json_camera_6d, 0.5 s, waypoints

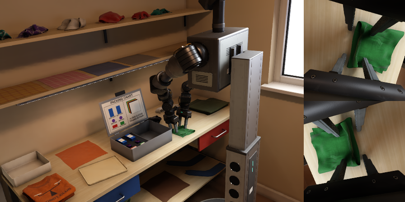R 222 182 2104, -9 97 21, -63 -21 74, 47. L 156 206 2055, 23 87 45, 63 21 -74, 46. Base. Camera 1746, -7 -93 -36
{"right": {"position": [0.222, 0.182, 2.104], "rotation": [-0.770, 0.066, -0.635, -0.632, -0.214, 0.745], "gripper": 0.047}, "left": {"position": [0.156, 0.206, 2.055], "rotation": [0.738, -0.454, 0.499, 0.634, 0.214, -0.744], "gripper": 0.046}, "base": [0.000, 0.000, 0.000]}

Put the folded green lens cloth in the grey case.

{"right": {"position": [0.226, 0.185, 2.100], "rotation": [-0.770, 0.066, -0.634, -0.632, -0.211, 0.746], "gripper": 0.024}, "left": {"position": [0.161, 0.208, 2.052], "rotation": [0.739, -0.455, 0.497, 0.634, 0.220, -0.741], "gripper": 0.024}, "base": [0.000, 0.000, 0.000]}
